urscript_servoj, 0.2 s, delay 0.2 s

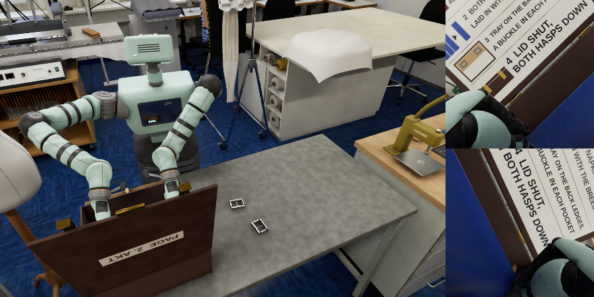R joints 103 68 -101 103 59 -62 85, 631 -253 177, 27 -27 -92, 96 18 22, 0, tips 5 45 101, 16 24 96, 2 49 109. L joints 130 21 -125 87 80 -56 135, 610 -28 180, 25 -5 -97, -96 -12 -25, 0, tips 10 -39 103, 18 -39 104, 3 -42 107. Torso joints 223. Base. Camera 1261 -24 935, -77 20 -61, 27 96 -2
servoj([1.7922, 1.1801, -1.7662, 1.7912, 1.0320, -1.0840, 1.4777]) # right
rq_move(255) # right
set_thumb([0.005, 0.045, 0.101]) # right
set_index([0.016, 0.024, 0.096]) # right
set_middle([0.002, 0.049, 0.109]) # right
servoj([2.2681, 0.3747, -2.1848, 1.5232, 1.3964, -0.9809, 2.3647]) # left
rq_move(255) # left
set_thumb([0.010, -0.039, 0.103]) # left
set_index([0.018, -0.039, 0.104]) # left
set_middle([0.003, -0.042, 0.107]) # left
set_torso([0.223])
set_base([0.000, 0.000, 0.0000])

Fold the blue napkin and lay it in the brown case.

servoj([1.7878, 1.1810, -1.7668, 1.7885, 1.0286, -1.0780, 1.4755]) # right
set_thumb([0.017, 0.073, 0.083]) # right
set_index([0.015, 0.017, 0.092]) # right
set_middle([0.005, 0.025, 0.096]) # right
servoj([2.2678, 0.3745, -2.1849, 1.5256, 1.3956, -0.9797, 2.3656]) # left
set_thumb([0.019, -0.072, 0.082]) # left
set_index([0.014, -0.016, 0.090]) # left
set_middle([0.005, -0.026, 0.097]) # left
set_base([0.000, 0.000, -0.0001])
